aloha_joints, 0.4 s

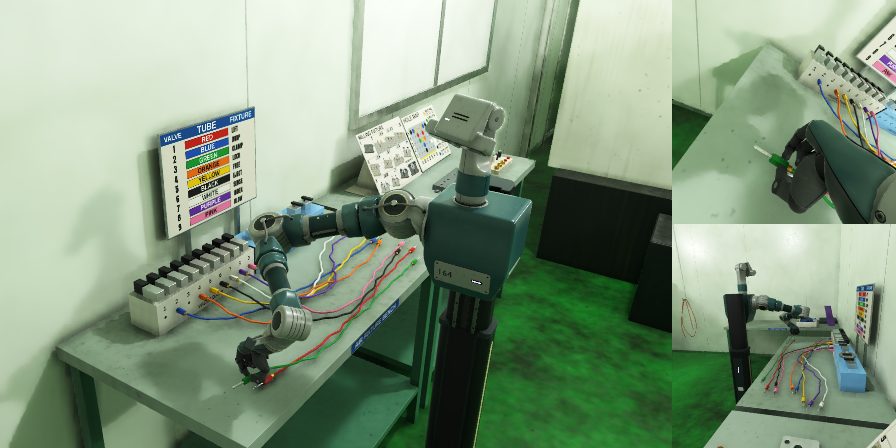R joints 46 67 -68 116 -135 110 -29, 411 -366 47, 10 -2 -99, -23 -97 -1, 2, tips 18 33 107, 18 57 108, 7 44 63, -10 42 56, -21 41 52. Torso joints 750. Base. Camera 1305 349 979, -79 -44 -42, -50 86 4
[0.810, 1.176, -1.185, 2.023, -2.364, 1.918, -0.510, 0.03, 0.018, 0.033, 0.107, 0.018, 0.057, 0.108, 0.007, 0.044, 0.063, -0.010, 0.042, 0.056, -0.021, 0.041, 0.052, 0.750, 0.000, 0.000, 0.000]

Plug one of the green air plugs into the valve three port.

[0.744, 1.375, -1.096, 1.988, -2.134, 1.893, -0.277, 0.00, 0.020, 0.051, 0.097, 0.022, 0.040, 0.098, 0.007, 0.045, 0.062, -0.010, 0.044, 0.055, -0.021, 0.042, 0.051, 0.750, 0.000, 0.000, -0.001]
